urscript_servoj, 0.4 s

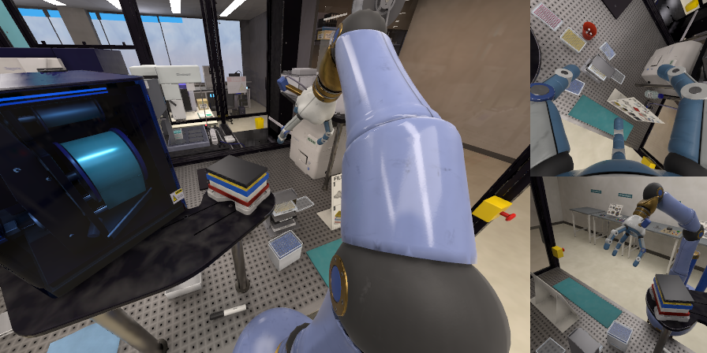R joints 22 -10 -8 76 14 76 46, 441 -164 589, 64 -9 -77, 16 -96 24, 119, tips 0 -68 146, 59 33 146, -58 34 146. Torso joints 582. Base. Camera 22 117 765, 76 -31 -57, -38 -92 0
servoj([0.3890, -0.1684, -0.1399, 1.3305, 0.2368, 1.3276, 0.8101])
rq_move(41)
set_thumb([0.000, -0.068, 0.146])
set_index([0.059, 0.033, 0.146])
set_middle([-0.058, 0.034, 0.146])
set_torso([0.582])
set_base([0.000, 0.000, 0.0000])

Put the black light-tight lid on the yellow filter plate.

servoj([0.5209, -0.2792, -0.0378, 1.5946, 0.0418, 0.9754, 1.2776])
set_index([0.059, 0.034, 0.146])
set_middle([-0.059, 0.034, 0.146])
